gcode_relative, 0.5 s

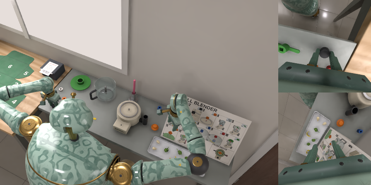R 463 -342 200, 0 0 -100, 71 70 0, 48. L 374 403 18, 0 -1 -100, 0 100 -1, 32. Base. Camera -243 -409 1318, 58 22 -78, 42 -91 5

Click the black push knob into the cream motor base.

T2 G91 G1 X0.0 Y-6.5 Z15.4 A-0.1 B-0.1 C0.0 S22.6
